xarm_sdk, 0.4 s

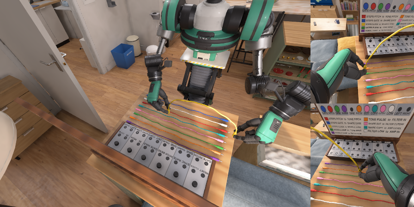R 508 -33 146, -4 59 -81, 96 -19 -19, 0, tips 12 38 124, 17 57 126, 7 44 64, -10 43 57, -22 42 52. L 514 256 147, -5 -60 -80, -97 -17 19, 0, tips 14 -35 124, 16 -56 126, 7 -44 66, -10 -42 58, -22 -41 53. Base. Camera 877 145 635, -57 -37 -73, -46 88 -8
right.set_servo_cartesian([508.1, -32.6, 146.2, -166.9, -33.9, 71.5])
right.set_gripper_position(0)
right.move_thumb(12.2, 37.9, 124.1)
right.move_index(17.0, 57.1, 125.9)
right.move_middle(6.6, 44.5, 63.8)
right.move_ring(-9.9, 43.0, 56.6)
right.move_little(-21.7, 41.7, 51.5)
left.set_servo_cartesian([513.8, 255.9, 147.2, 166.8, -34.7, -72.4])
left.set_gripper_position(0)
left.move_thumb(13.7, -35.2, 124.4)
left.move_index(16.1, -55.9, 125.6)
left.move_middle(6.6, -43.9, 65.7)
left.move_ring(-10.0, -41.8, 58.2)
left.move_little(-21.6, -41.1, 52.7)
base.move(0.0, 0.0, 0.0)

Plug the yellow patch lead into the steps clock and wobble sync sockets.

right.set_servo_cartesian([537.8, 44.9, 156.0, -154.3, -45.1, 58.5])
right.move_thumb(14.8, 51.3, 119.4)
right.move_index(18.4, 44.9, 121.5)
right.move_middle(6.6, 45.4, 62.4)
right.move_ring(-10.0, 43.0, 56.7)
right.move_little(-21.7, 41.6, 50.9)
left.set_servo_cartesian([543.8, 217.8, 157.7, 154.2, -45.5, -59.2])
left.set_gripper_position(3)
left.move_thumb(14.9, -42.0, 122.4)
left.move_index(17.0, -49.3, 123.5)
left.move_middle(6.6, -43.9, 65.8)
left.move_ring(-10.1, -41.7, 58.1)
left.move_little(-21.0, -41.1, 52.2)
base.move(0.0, -0.1, 0.0)
